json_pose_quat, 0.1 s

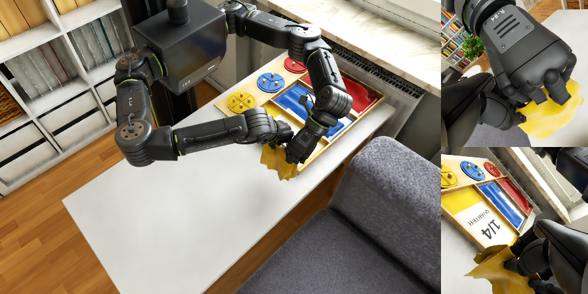R 520 -38 163, 7 2 -100, -2 100 2, 0, tips 11 28 105, 19 40 105, 6 40 106, -9 36 47, -18 35 43. L 586 -47 164, -7 -3 -100, -2 100 -2, 0, tips 13 -27 105, 22 -39 105, 5 -38 105, -8 -36 47, -18 -35 43. Base. Camera 837 -507 926, -45 37 -81, 68 73 -5
{"right": {"position": [0.520, -0.038, 0.163], "rotation": [0.033, -0.009, 0.999, 0.008], "gripper": 0.000, "thumb": [0.011, 0.028, 0.105], "index": [0.019, 0.040, 0.105], "middle": [0.006, 0.040, 0.106], "ring": [-0.009, 0.036, 0.047], "little": [-0.018, 0.035, 0.043]}, "left": {"position": [0.586, -0.047, 0.164], "rotation": [0.036, 0.009, -0.999, 0.013], "gripper": 0.000, "thumb": [0.013, -0.027, 0.105], "index": [0.022, -0.039, 0.105], "middle": [0.005, -0.038, 0.105], "ring": [-0.008, -0.036, 0.047], "little": [-0.018, -0.035, 0.043]}, "base": [0.000, 0.000, 0.000]}

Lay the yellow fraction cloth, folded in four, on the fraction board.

{"right": {"position": [0.519, -0.038, 0.164], "rotation": [0.034, -0.009, 0.999, 0.009], "thumb": [0.015, 0.050, 0.097], "index": [0.017, 0.034, 0.102], "middle": [0.004, 0.029, 0.100], "little": [-0.018, 0.036, 0.043]}, "left": {"position": [0.585, -0.048, 0.164], "rotation": [0.036, 0.009, -0.999, 0.012], "thumb": [0.015, -0.049, 0.097], "index": [0.017, -0.030, 0.101], "middle": [0.004, -0.031, 0.101], "ring": [-0.009, -0.035, 0.047], "little": [-0.018, -0.035, 0.042]}, "base": [0.005, 0.011, 0.001]}
